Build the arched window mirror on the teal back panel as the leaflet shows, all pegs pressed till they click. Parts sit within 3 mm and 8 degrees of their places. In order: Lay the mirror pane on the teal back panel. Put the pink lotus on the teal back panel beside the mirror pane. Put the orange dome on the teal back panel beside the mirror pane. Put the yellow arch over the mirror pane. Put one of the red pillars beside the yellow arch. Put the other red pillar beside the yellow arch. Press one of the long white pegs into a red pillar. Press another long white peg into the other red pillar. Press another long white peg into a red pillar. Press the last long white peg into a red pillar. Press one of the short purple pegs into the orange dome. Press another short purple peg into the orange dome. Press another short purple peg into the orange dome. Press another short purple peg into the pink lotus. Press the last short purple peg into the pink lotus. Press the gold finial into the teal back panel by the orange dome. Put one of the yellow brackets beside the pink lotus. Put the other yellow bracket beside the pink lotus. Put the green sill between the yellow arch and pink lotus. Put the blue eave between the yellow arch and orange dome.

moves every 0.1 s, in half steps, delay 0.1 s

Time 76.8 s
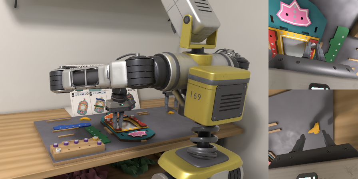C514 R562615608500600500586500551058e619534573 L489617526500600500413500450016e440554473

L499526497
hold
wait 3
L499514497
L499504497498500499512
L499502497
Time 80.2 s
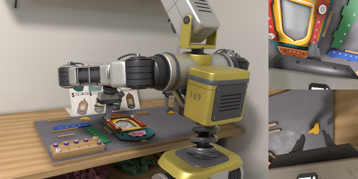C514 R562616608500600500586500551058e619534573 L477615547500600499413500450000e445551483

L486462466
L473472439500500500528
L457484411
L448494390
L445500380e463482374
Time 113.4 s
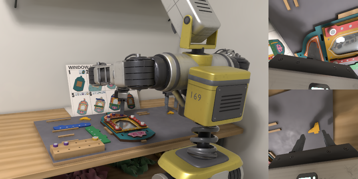C514 R562615608500600500586500551058e619534573 L492617575500600502500502400000e468553506

L499536493496500500500
hold
hold
L499520493
L499504493
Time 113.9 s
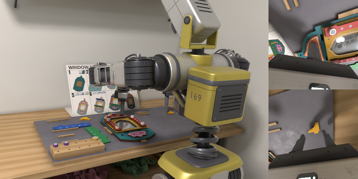C514 R562615608500600500586500551058e619534573 L492617575500600501500501400000e468553506

L499484493
L497464492
L488452478e467472484
L474460453500500500528e442472463
L455476419
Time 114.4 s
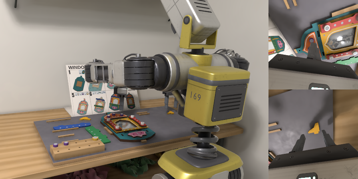C514 R562615608500600500586500551058e619534573 L490610571500600500500500400000e465550505

L445492393
L439498380
L436500376
L436502376
L435502378e444486378
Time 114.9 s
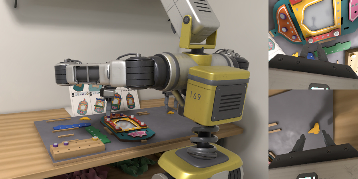C514 R562615608500600500586500551058e619534573 L475608541500600501500501400028e443548481

L435500378
L436500376
L436500376
L435500378
L434500378
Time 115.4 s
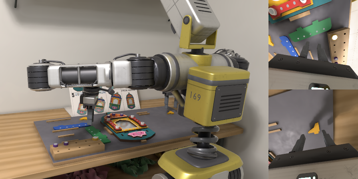C514 R562615608500600500586500551058e619534573 L457608505500600501500501400028e433544437

L435500378
L444506388
L452512407
L467530439
L482546469
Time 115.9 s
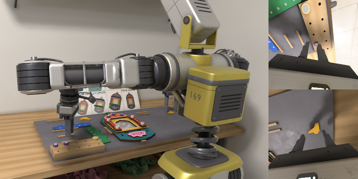C514 R562615608500600500586500551058e619534573 L444609480500600501500501400028e440538411

L494542489
L499526497
hold
hold
hold
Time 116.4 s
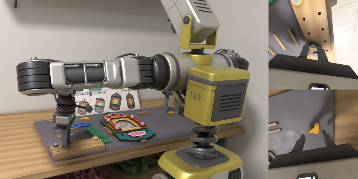C514 R562615608500600500586500551058e619534573 L443617477500600500500500400028e441538409

L499500502498500499472
hold
L500502500500500500500
hold
L501492498
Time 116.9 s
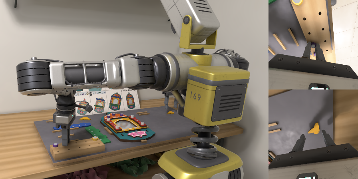C514 R562615608500600500586500551058e619534573 L442617477500600500500500400016e441538409

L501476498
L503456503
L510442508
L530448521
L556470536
